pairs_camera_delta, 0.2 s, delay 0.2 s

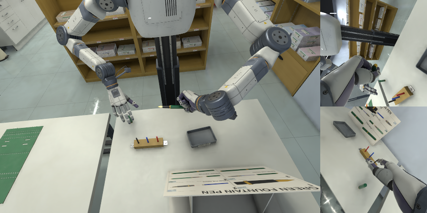R -181 17 848, 12 64 76, 42 66 -62, 38, tips 71 86 87, 26 136 105, 5 142 112, -17 110 119, -36 76 105. L 91 15 684, -54 49 68, -3 80 -60, 0, tips 36 -60 113, 21 -42 66, 5 -40 64, -10 -37 59, -22 -37 55. Base. Camera 755, -11 -64 -76

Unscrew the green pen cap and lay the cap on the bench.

R: position x=+0 y=+0 z=+0 grip=-38 thumb thumb_x=-12 thumb_y=+5 thumb_z=+0 index index_x=-4 index_y=-65 index_z=+11 middle middle_x=+0 middle_y=-44 middle_z=+15 ring ring_x=+2 ring_y=+2 ring_z=-1 little little_x=-4 little_y=+35 little_z=-9 | L: position x=+0 y=+0 z=+0 thumb thumb_x=-5 thumb_y=-18 thumb_z=-13 index index_x=-1 index_y=+1 index_z=-1 middle middle_x=+0 middle_y=+0 middle_z=+0 ring ring_x=+0 ring_y=+0 ring_z=+0 little little_x=+0 little_y=+0 little_z=+0 | base forward=+0 left=+0 turn_left=+0.0
